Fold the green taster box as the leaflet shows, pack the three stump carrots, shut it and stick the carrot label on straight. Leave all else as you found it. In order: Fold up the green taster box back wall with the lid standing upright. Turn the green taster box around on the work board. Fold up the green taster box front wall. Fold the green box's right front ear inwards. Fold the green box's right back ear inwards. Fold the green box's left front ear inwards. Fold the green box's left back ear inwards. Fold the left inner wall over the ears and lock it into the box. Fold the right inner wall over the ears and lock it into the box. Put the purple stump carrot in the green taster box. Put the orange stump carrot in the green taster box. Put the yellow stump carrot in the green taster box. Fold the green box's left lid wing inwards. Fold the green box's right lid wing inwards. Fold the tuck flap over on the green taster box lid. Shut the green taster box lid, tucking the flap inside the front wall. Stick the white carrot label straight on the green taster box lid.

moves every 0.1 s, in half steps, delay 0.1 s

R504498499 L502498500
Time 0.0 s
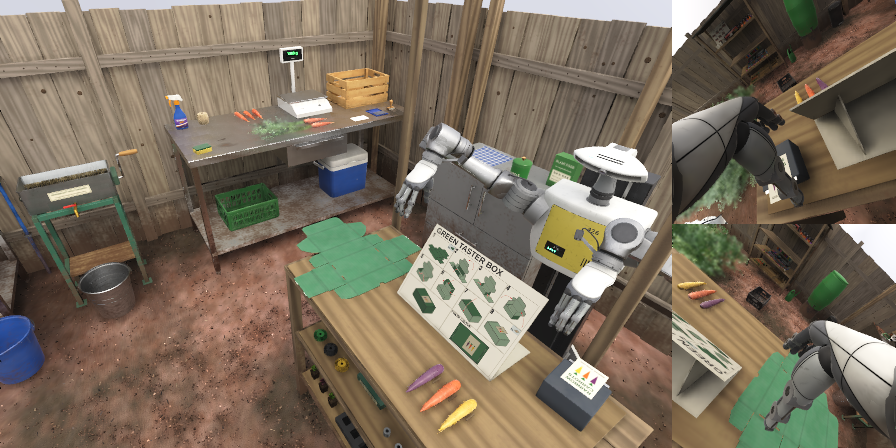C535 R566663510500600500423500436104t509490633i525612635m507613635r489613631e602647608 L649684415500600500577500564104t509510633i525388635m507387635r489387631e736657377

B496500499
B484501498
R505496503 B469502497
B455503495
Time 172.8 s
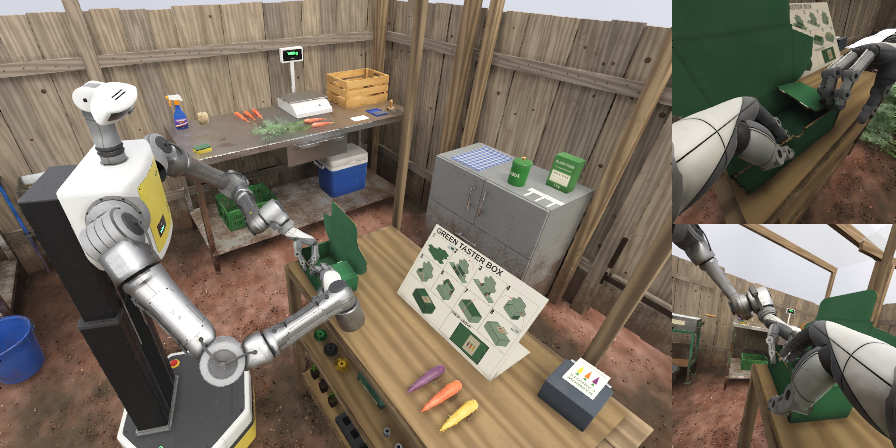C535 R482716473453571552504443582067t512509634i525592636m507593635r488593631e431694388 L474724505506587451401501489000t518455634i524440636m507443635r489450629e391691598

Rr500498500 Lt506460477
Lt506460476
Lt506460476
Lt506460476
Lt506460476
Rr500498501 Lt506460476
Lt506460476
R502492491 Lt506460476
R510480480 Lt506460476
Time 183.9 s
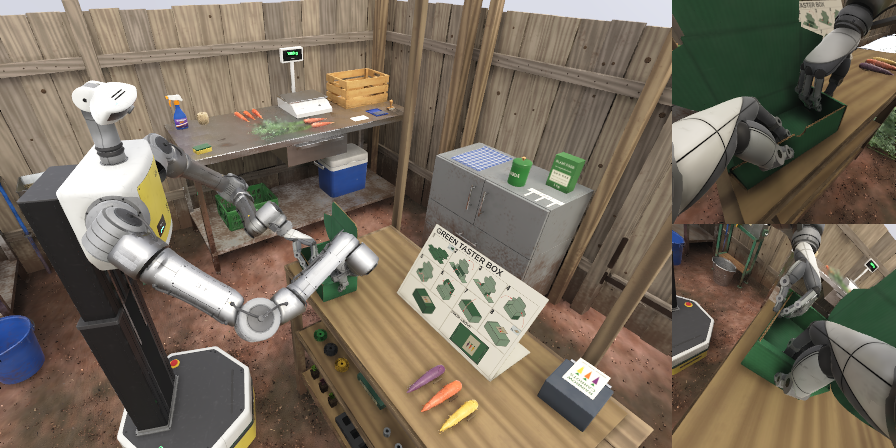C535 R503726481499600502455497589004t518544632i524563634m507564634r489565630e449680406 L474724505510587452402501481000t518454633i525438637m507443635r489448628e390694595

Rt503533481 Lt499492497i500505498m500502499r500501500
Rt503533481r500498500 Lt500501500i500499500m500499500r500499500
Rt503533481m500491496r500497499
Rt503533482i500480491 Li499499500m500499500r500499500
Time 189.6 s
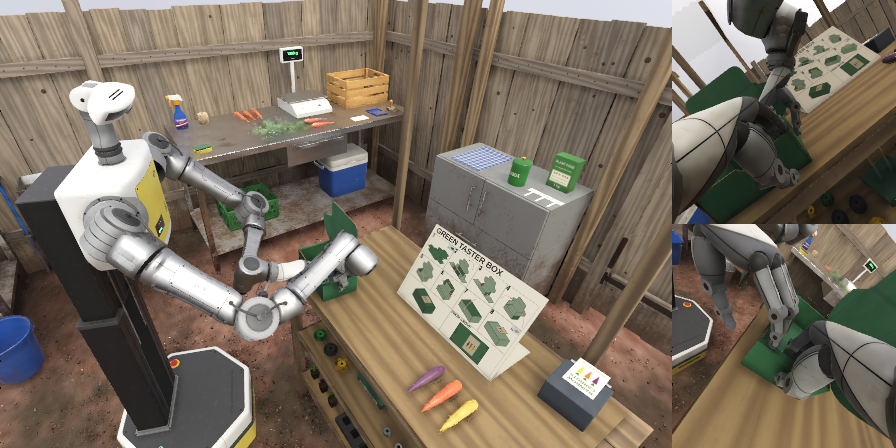C535 R503726481499600503456497590003t518544632i526563635m507564635r489564630e450680406 L481722477552584515420554474064t513486634i525401634m506412636r488412631e420689549

Rt499530485i496481492m500492497 Li500521501
Rt498515494i498491497m500496499r500498499 L510534510501498514500i500524501
Rt500500501i500501500m499500500r500501500 Li500527501
Rt500499500m499500500 Li499529501
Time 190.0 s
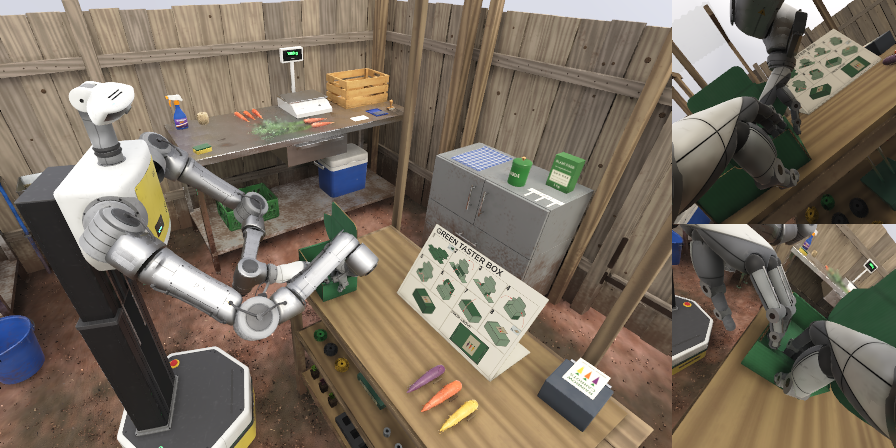C535 R503726481499600503456497590004t518543632i525563635m507564635r489564630e450680407 L481723477554583515421556474065t513486634i526399634m506412636r488412631e420690549

Rm500501500r500501500 Li498532500
Rt500501499i500501500 Li497534499
Rm500501500r500499500 Li497537498
Rt500502499 Li497538498
Rt501503499m500499500r500498500 Li497538497
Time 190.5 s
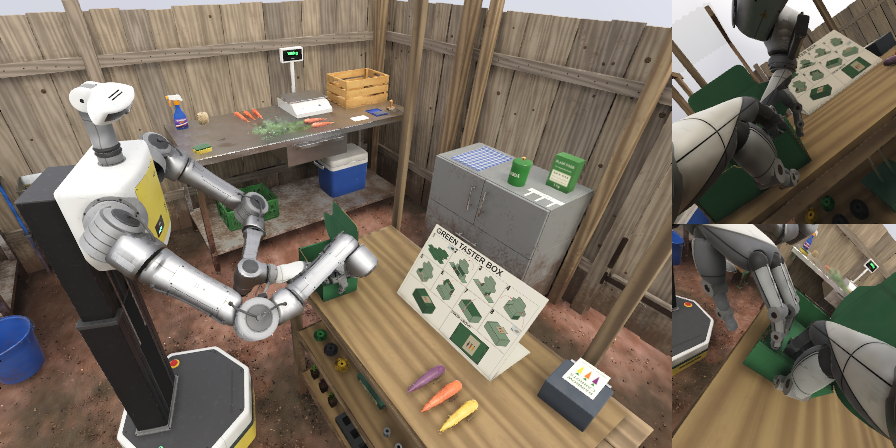C535 R502727481499600503455497589008t517540632i526565635m507565635r489565630e449681407 L482722477555583515422556474064t513486634i527401635m506412636r488412631e420690549

hold
Rt499496501i499500500m500501500r500501501 Li497538496
Rt499501500i499497499m500499499r500498501 Li496538495
Rt500506499i498494498m500498499r500497501 Li496539495
Rt500510497i499493498m500497499r500502500 Li496539494
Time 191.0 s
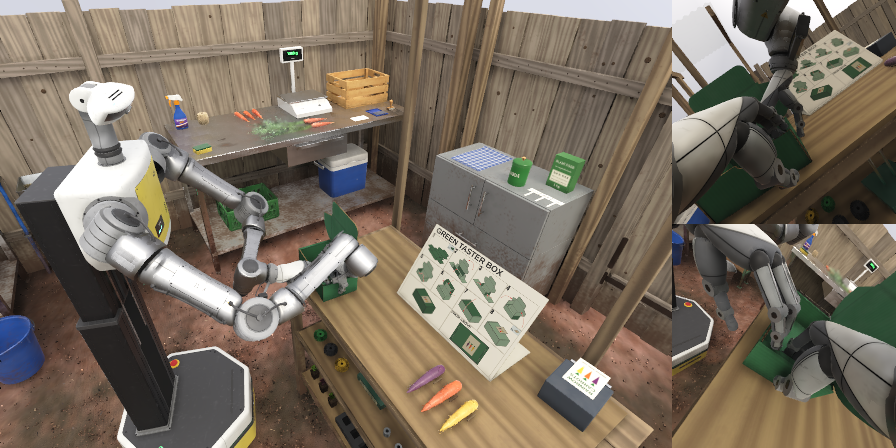C535 R502727481499600503455497589010t517539633i525565635m507565635r489564631e449681407 L482722477555582515422557473063t513486634i526402635m506412636r488412631e420690549

Rt500509497r500497499 Li497539494
R502502502t500507498 Li498540494
R504504501t499503499i499497499r500499500
Rt499501500i499498500 Li498540493
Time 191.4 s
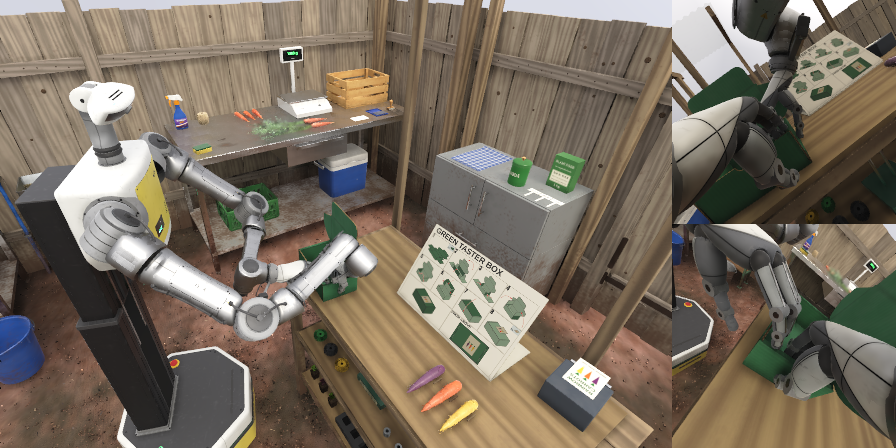C535 R502727481499600503455497589006t517541632i525563635m507564634r489563631e449681407 L482722477555582515422557474063t513486634i525403635m506412636r488412631e420690549

Rt499500500i500499500m500500501
Rt499498501i500499500
Rt499498501i501500500m500501501
Rt499497501i500501500
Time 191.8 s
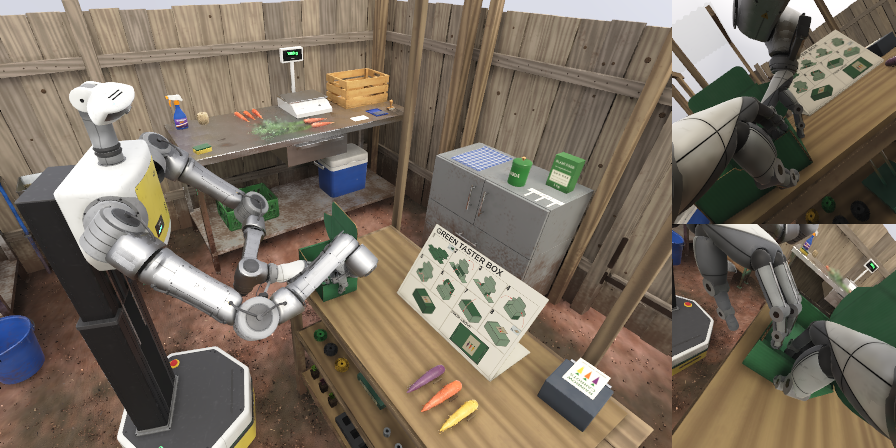C535 R502727481499600503455497589008t517540633i525563635m507564635r489563631e450681407 L482722477555582515422557473062t513486634i526404635m506412636r488412631e420690549

L503538506e467536496
Rt500497501i500502501m500501500r500503500 Le439566487
Ri500502500r500504500 Le423576480
Ri500501500r500503500 Le420572472
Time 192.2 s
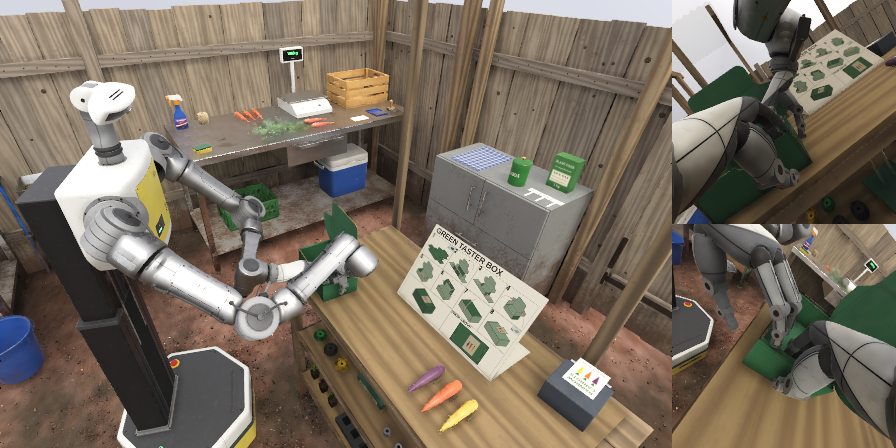C535 R503728481499600503455497589012t516537634i525565635m507565635r489564631e449680407 L482722477554583515422556473062t513486634i526404635m506412636r488412631e414696548

Rr500501500 L503538507e418568462
Le416562455
Le417554448
R502500500 Le430540452
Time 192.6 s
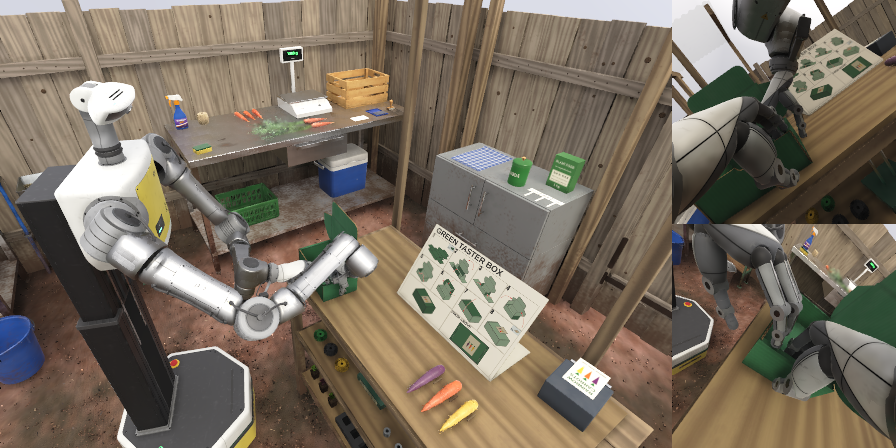C535 R503728481499600503455497589014t516535635i525566635m507565635r489567631e449681407 L482722477554583515421556473062t513486634i526404635m506412636r488412631e399709541

hold
hold
L504540509
hold
